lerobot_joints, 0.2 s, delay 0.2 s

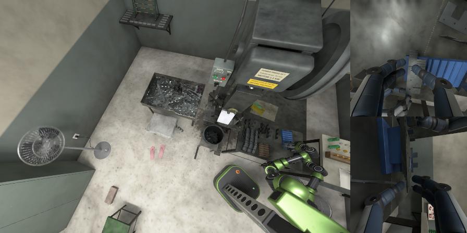R joints -10 20 75 28 -68 -49, 703 32 752, 57 80 -21, 12 17 98, 14, tips 0 -16 145, 12 15 147, -12 15 146. L joints -16 24 94 -32 -92 -133, 624 127 787, 0 -1 -100, 77 64 -1, 12, tips 0 15 145, 12 -14 146, -12 -14 146. Torso joints 472. Base. Camera -281 757 2167, 15 31 -94, 76 -64 -9
{"right_j1.pos": -9.9, "right_j2.pos": 20.4, "right_j3.pos": 74.9, "right_j4.pos": 27.6, "right_j5.pos": -68.4, "right_j6.pos": -49.0, "right_grip.pos": 11, "right_thumb_x.pos": 0.0, "right_thumb_y.pos": -15.9, "right_thumb_z.pos": 145.5, "right_index_x.pos": 11.5, "right_index_y.pos": 15.4, "right_index_z.pos": 146.9, "right_middle_x.pos": -11.5, "right_middle_y.pos": 15.3, "right_middle_z.pos": 146.4, "left_j1.pos": -15.8, "left_j2.pos": 23.9, "left_j3.pos": 93.8, "left_j4.pos": -31.6, "left_j5.pos": -91.9, "left_j6.pos": -133.1, "left_grip.pos": 10, "left_thumb_x.pos": 0.0, "left_thumb_y.pos": 15.2, "left_thumb_z.pos": 145.3, "left_index_x.pos": 11.5, "left_index_y.pos": -14.2, "left_index_z.pos": 146.3, "left_middle_x.pos": -11.5, "left_middle_y.pos": -13.8, "left_middle_z.pos": 146.4, "t1.pos": 472.0, "forward.pos": 0.0, "left.pos": 0.0, "turn_left.pos": 0.0}

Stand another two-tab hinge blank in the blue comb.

{"right_j1.pos": -9.9, "right_j2.pos": 20.5, "right_j3.pos": 74.7, "right_j4.pos": 27.6, "right_j5.pos": -68.4, "right_j6.pos": -49.0, "right_grip.pos": 0, "right_thumb_x.pos": 0.0, "right_thumb_y.pos": -7.2, "right_thumb_z.pos": 145.4, "right_index_x.pos": 11.5, "right_index_y.pos": 5.7, "right_index_z.pos": 146.9, "right_middle_x.pos": -11.5, "right_middle_y.pos": 7.2, "right_middle_z.pos": 146.4, "left_j1.pos": -8.0, "left_j2.pos": 28.1, "left_j3.pos": 94.0, "left_j4.pos": -14.6, "left_j5.pos": -97.5, "left_j6.pos": -137.8, "left_grip.pos": 16, "left_thumb_x.pos": 0.0, "left_thumb_y.pos": 19.2, "left_thumb_z.pos": 145.2, "left_index_x.pos": 11.5, "left_index_y.pos": -17.6, "left_index_z.pos": 146.3, "left_middle_x.pos": -11.5, "left_middle_y.pos": -18.0, "left_middle_z.pos": 146.4, "t1.pos": 472.0, "forward.pos": 0.1, "left.pos": 0.0, "turn_left.pos": 0.0}
